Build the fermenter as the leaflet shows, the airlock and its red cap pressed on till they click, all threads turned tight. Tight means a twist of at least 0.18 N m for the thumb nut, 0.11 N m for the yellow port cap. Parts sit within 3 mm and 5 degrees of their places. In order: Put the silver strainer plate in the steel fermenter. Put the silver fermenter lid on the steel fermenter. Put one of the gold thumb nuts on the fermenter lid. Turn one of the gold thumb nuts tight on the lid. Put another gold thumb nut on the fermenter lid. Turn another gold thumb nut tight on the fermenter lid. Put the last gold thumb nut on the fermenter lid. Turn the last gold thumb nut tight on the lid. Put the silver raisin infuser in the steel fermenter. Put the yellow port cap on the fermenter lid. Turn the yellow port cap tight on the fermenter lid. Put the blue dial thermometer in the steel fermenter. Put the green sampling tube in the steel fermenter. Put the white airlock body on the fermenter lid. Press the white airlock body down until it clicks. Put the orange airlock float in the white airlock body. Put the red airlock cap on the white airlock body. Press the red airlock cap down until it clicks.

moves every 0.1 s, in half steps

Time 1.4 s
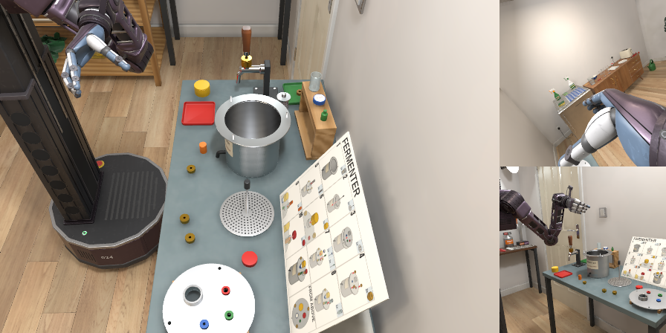C550 R431619405560536429423500436081t513490603i518589604m503590605r489590602l476588586e422662487

R499498503
hold
Ri501500500r500491501l500498501
Rm501500500r500464495l502480506
Ri502500500m502500500r502446473l505455497
Rr502455456l506448474
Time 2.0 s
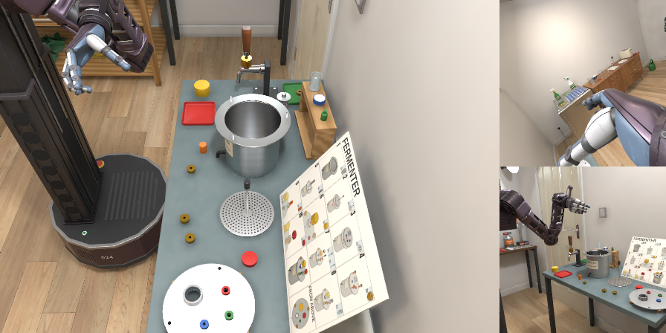C550 R431618405560536429423500436081t513490603i519589604m504590605r489555597l478568591e422662487

Rl504465460
hold
Rl500499486
Rr500500498l501500498
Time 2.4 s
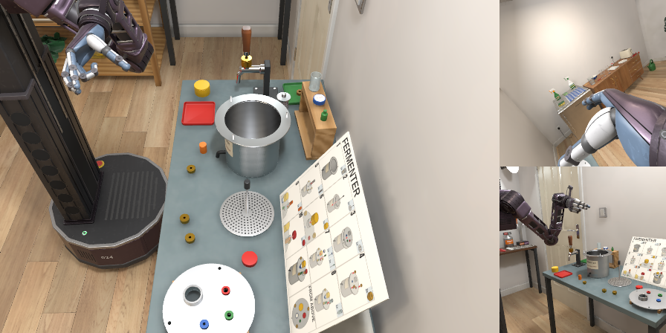C550 R431618405560536429423500436081t513489603i520589604m505590605r491533559l482532552e422662487

R501498502498500501500r500500498l500500498
R506492499494496505500l501500498
R517482494487492515500r500500498
R532472489478486524500l500500499
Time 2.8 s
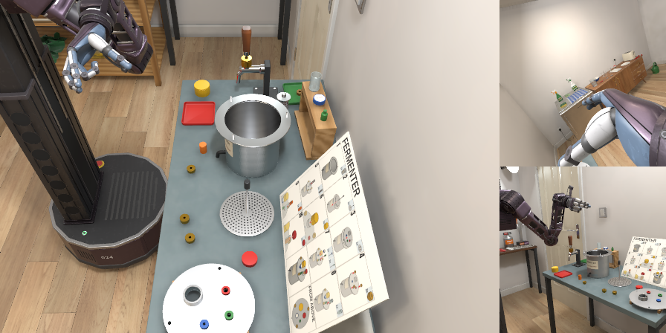C550 R433617404560536429425494434081t513489603i520589604m505590605r491533557l483532551e421662485

R547462486468482535500
R565452486458476547500r500500499
R580448490450474558500e482514440
R596448496442472568500r500501499e477512431
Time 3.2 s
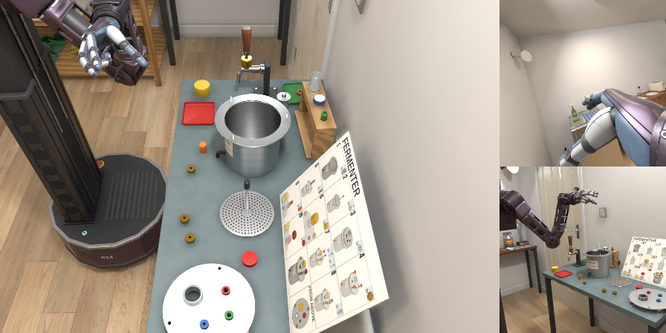C550 R445609401559536428443456431081t513489603i520589604m505590605r491533556l482532550e418665475

R610454502432470580500e469512422
R625464510421470590500e459510407
R637486520412472598500e453506398
R642514527405472602500e445498391
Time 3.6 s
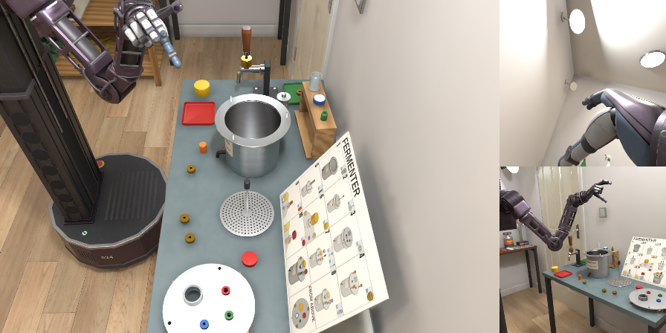C550 R468602402553532421496408461081t513489603i520589604m505590605r491534556l482532550e412666459

R643546528397474608500e439488388
R635582526389474610500e434474383
R619612520381474607500e434460383
R601632520371470601500e438442386
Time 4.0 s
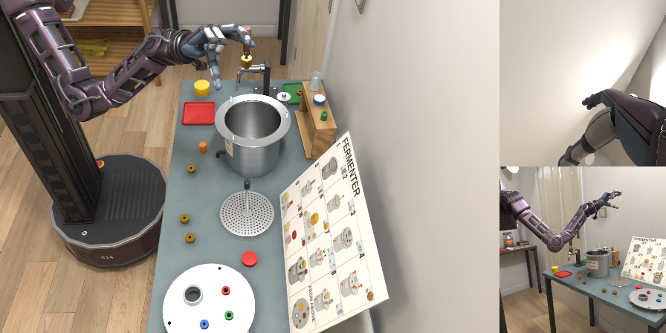C550 R495615406551507414563429531081t513489603i520589604m505590605r491534556l482532550e401662437

R583630533361462585500e455428398
R567610561358450565500e479420417
R554584596364438544500
R538566624374428528500
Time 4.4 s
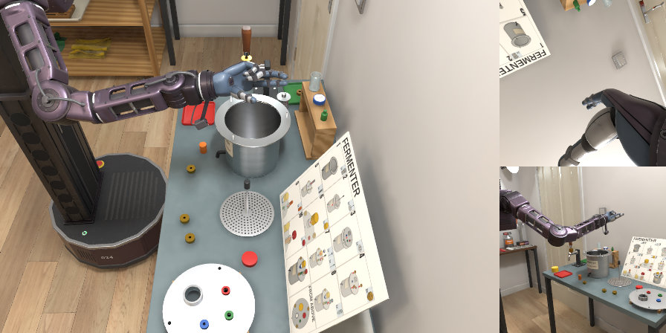C550 R509634415574470440565508576081t513489603i520589604m505590605r491534556l482532550e396649422

R521568639377424522500
R499584636374422519500
R482602613369424519500e534452492
R469612577371430518500e530462497
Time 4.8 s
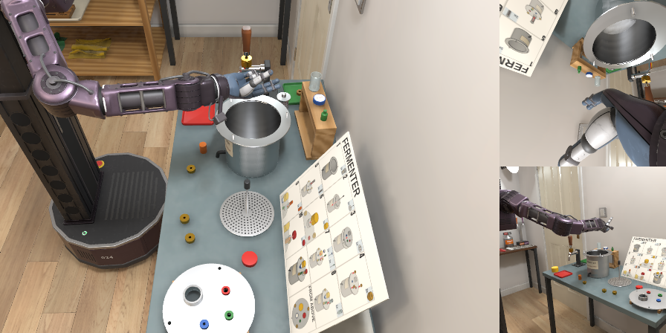C550 R513651445591466525518584551081t513489603i520589604m505590605r491534556l482532550e402638418

R464610540377438517500
R461600508384446514500
R464590482391452513500
R469578459395458513500
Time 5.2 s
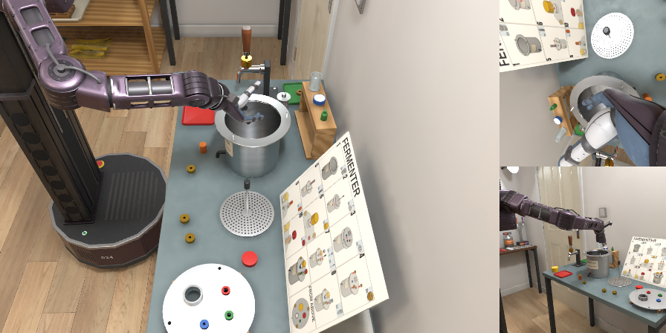C550 R505674450573514567502597477081t513489603i520589604m505590605r491534556l482532550e406632418

R473560440400462513500e516472501
R476544427406468512500e515472499
R479530421412472512500e511476499
R483516419418476511500e511480499
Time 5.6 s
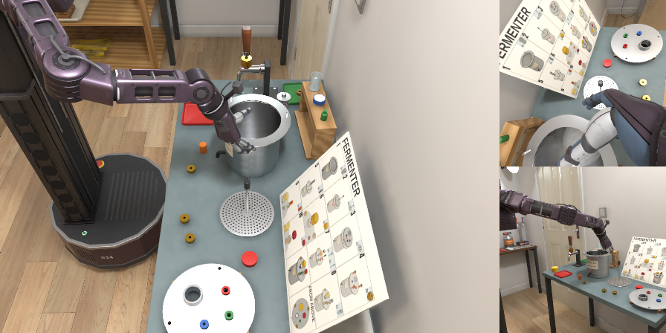C550 R500685435555562557506564424081t513489603i520589604m505590605r491534556l482532550e409627418

R488502421427480509500e508480498
R492492428435484507500e506482499
R494486436441486507500e504486500
R494484447450490507500e504486500
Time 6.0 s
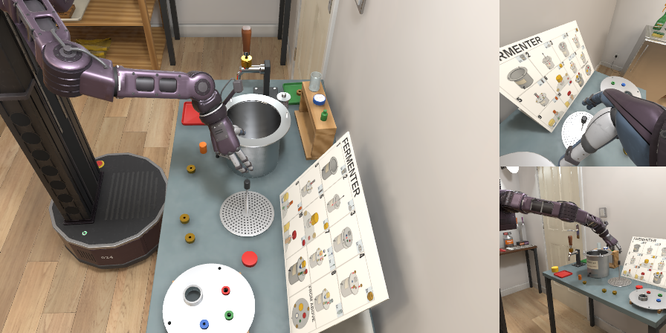C550 R498686419545585528515524404081t513489603i520589604m505590605r491534556l482532550e410623418

R494484456460492504500
R497484466469494504500
R498486477479496502500
R499492489487498502500
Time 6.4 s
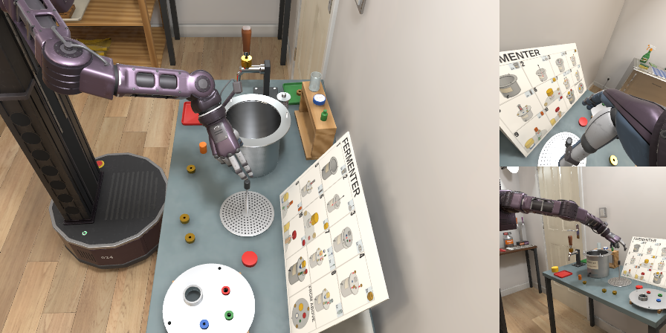C550 R497683411542590510519502402081t513489603i520589604m505590605r491534556l482532550e411622417

hold
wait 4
R497498504
hold
R497496504
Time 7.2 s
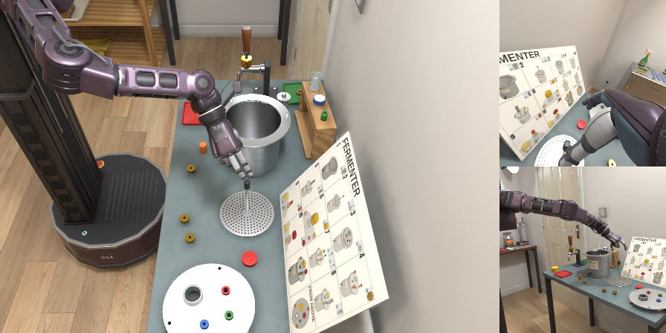C550 R497683411541591508519500402081t513489603i520589604m505590605r491534556l482532550e411622417

hold
hold
R498502501t500501500i500499500m500499500
R498520501t500512501i500485501m500488500
R496542502
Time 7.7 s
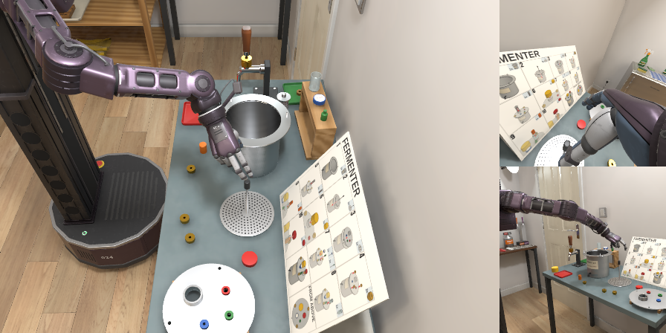C550 R497684411541591508519500402081t513492604i520585605m505587605r491534556l482532550e411622418

R497556504t500515501i500487501m500488500
R499556503499500498500t500512500i500489500m500488500
R498548501t500513500i500489500m500488500
R498536501t500512500i500490500m500488500
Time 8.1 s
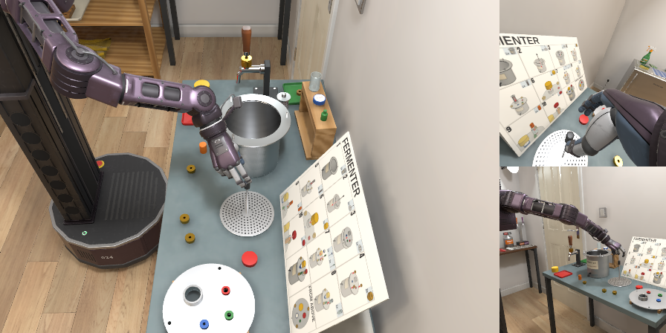C550 R497695411542591508519500402048t513509605i520568606m505571605r491534556l482532550e413627420

R498520501t500505500i500495500m500495500
Rt500503500i500497500m500495500
Rt500502499i500497499m500498499
Rt501518496i499489498m500490497r500500498l500501499
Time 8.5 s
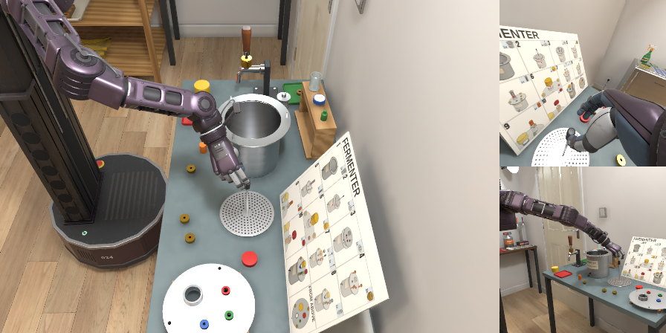C550 R497698411542591508519500402035t513515604i520562605m505563605r491534556l482532550e413629421

Rt500507499i500496499m500496499r500500499l500501500
Rt501519495i499491498m500490498r500500498l501501498
Rt499492502i501506501m500504502r500500501l501500501
hold
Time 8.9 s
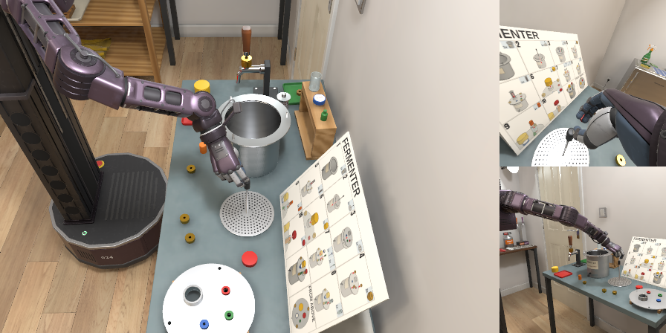C550 R497698411542591508519500402012t513530602i519554604m505555604r492534554l482533549e413629421

Rt499487503
hold
Ri500501500
R501508502
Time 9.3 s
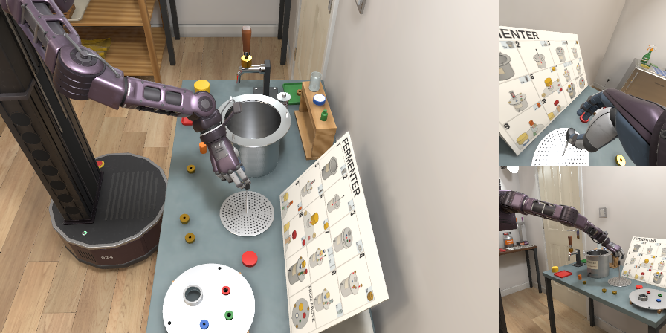C550 R497698411542591508519500402031t512518605i520561605m505562605r492534556l482533550e413629421

R504526503
R506540504
R506544504
R506536504
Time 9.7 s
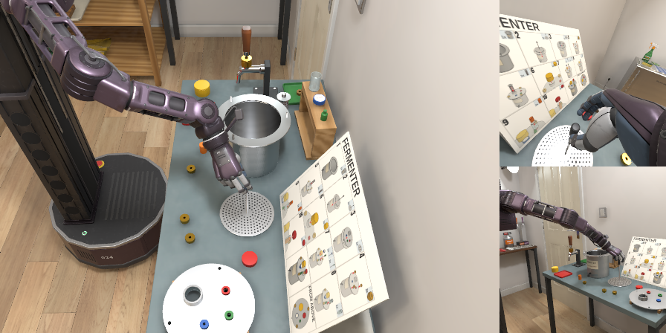C550 R498704411542591508519500402032t512517605i520562605m505562605r492534556l482533550e415633425

R504528505
R502518504
hold
hold
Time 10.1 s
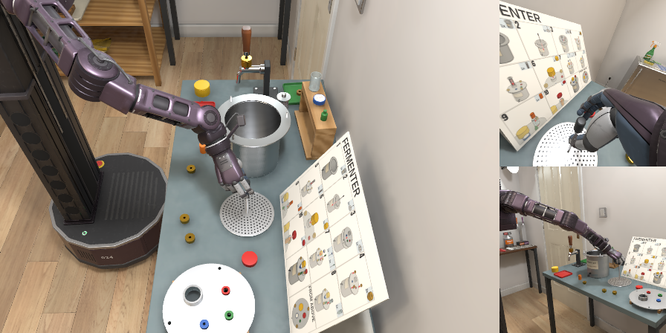C550 R499709411542591508519500402032t512517605i520562605m505562605r492534556l482533550e417635428

hold
R498498501
Rt500506500i500495500m500495500
hold
Ri500495500m500495500
Rt500505500i500495500m500495500
